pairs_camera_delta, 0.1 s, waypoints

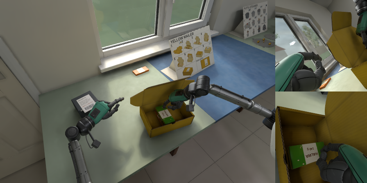R 201 90 743, 23 65 73, -85 -23 47, 0, tips 33 78 94, 28 110 121, 5 41 64, -10 37 59, -22 37 55. L -108 86 711, 50 0 87, -38 90 22, 0, tips 33 -78 95, 28 -110 121, 5 -40 64, -10 -38 59, -22 -37 54. Base. Camera 679, -2 -71 -70

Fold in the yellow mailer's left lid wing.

R: position x=-7 y=+9 z=+23 rotation rx=+1.1 ry=+0.2 rz=-1.0 thumb thumb_x=+0 thumb_y=+0 thumb_z=+0 index index_x=+0 index_y=+0 index_z=+0 middle middle_x=+0 middle_y=+0 middle_z=+0 ring ring_x=+0 ring_y=+0 ring_z=+0 little little_x=+0 little_y=+0 little_z=+0 | L: position x=+31 y=-13 z=+15 rotation rx=-0.2 ry=-0.8 rz=-0.3 thumb thumb_x=+0 thumb_y=+0 thumb_z=+0 index index_x=+0 index_y=+0 index_z=+0 middle middle_x=+0 middle_y=+0 middle_z=+0 ring ring_x=+0 ring_y=+0 ring_z=+0 little little_x=+0 little_y=+0 little_z=+1 | base forward=+0 left=+0 turn_left=+0.0
